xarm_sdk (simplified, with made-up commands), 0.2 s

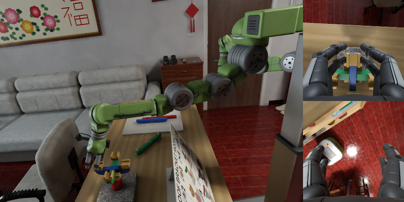R 635 40 249, 1 4 -100, 82 -58 -2, 126, tips 18 -74 147, 18 74 147, -18 74 147, -18 -74 147. L 1 894 166, 4 34 -94, 99 -13 -1, 29, tips 18 22 147, 18 -22 146, -18 -23 146, -18 23 147. Base. Camera -649 646 705, 91 -4 -40, -10 -99 -12
right.set_servo_cartesian([635.4, 40.2, 249.2, -179.1, -2.2, 54.6])
right.set_gripper_position(850)
right.move_thumb(18.4, -73.9, 146.7)
right.move_index(18.4, 73.7, 146.7)
right.move_middle(-18.4, 73.7, 146.7)
right.move_ring(-18.4, -73.7, 146.7)
left.set_servo_cartesian([1.0, 894.0, 166.1, -179.7, -20.1, 82.6])
left.set_gripper_position(192)
left.move_thumb(18.4, 22.1, 146.8)
left.move_index(18.4, -22.4, 146.4)
left.move_middle(-18.4, -22.7, 146.4)
left.move_ring(-18.4, 22.7, 146.8)
base.move(0.0, 0.0, 0.0)

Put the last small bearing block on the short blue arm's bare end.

right.set_servo_cartesian([635.4, 40.3, 249.1, -179.1, -2.2, 54.6])
right.move_thumb(18.4, -73.8, 146.7)
right.move_index(18.4, 73.6, 146.7)
right.move_middle(-18.4, 73.6, 146.7)
right.move_ring(-18.4, -73.6, 146.7)
left.set_servo_cartesian([1.0, 894.1, 166.0, -179.7, -20.1, 82.6])
left.set_gripper_position(193)
left.move_thumb(18.4, 22.3, 146.9)
left.move_index(18.4, -22.7, 146.5)
left.move_middle(-18.4, -10.7, 143.4)
left.move_ring(-18.4, 10.8, 143.6)
